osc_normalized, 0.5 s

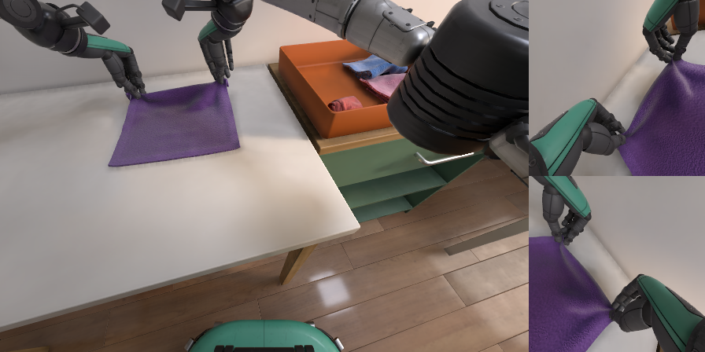R 733 116 852, 4 1 -100, 80 60 4, 0, tips 15 40 124, 16 57 125, 4 53 126, -13 48 122, -27 50 109. L 688 310 841, 5 -2 -100, -99 15 -5, 0, tips 15 -37 125, 21 -52 126, 2 -49 126, -13 -46 121, -27 -49 109. Base. Head 0 32. Camera 245 0 1088, 60 0 -80, 0 -100 0

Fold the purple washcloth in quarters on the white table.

[0.000, 0.000, 0.000, 0.000, 0.000, 0.000, 1.00, 0.000, 0.000, 0.000, 0.000, 0.000, 0.000, 0.000, 0.000, 0.000, 0.000, 0.000, 0.000, 0.000, 0.000, 0.000, -0.002, 0.000, 0.013, 0.000, 0.000, 0.000, 1.00, 0.000, 0.000, 0.000, 0.000, 0.000, 0.000, -0.003, 0.008, 0.003, 0.000, 0.000, 0.000, 0.000, 0.000, 0.000, 0.000, 0.000, 0.000, 0.000, 0.000]
